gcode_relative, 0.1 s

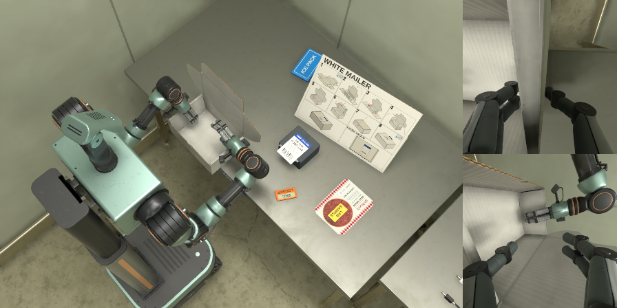R 459 11 950, 7 94 -34, 2 34 94, 71, tips 0 -45 145, 12 44 147, -12 44 147. L 455 203 840, 19 -10 -98, 4 99 -9, 20, tips 0 15 146, 12 -23 145, -12 -21 146. Base. Camera -24 -678 2672, 24 32 -92, 74 -67 -4

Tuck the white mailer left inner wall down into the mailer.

T1 G91 G1 X0.0 Y0.0 Z0.0 A0.0 B0.0 C0.0 S76.1
T2 G91 G1 X0.3 Y0.7 Z-0.4 A-0.4 B0.0 C0.0 S8.3
T2 M100 (thumb) 0.0 1.2 0.1
T2 M100 (middle) 0.0 1.3 0.1
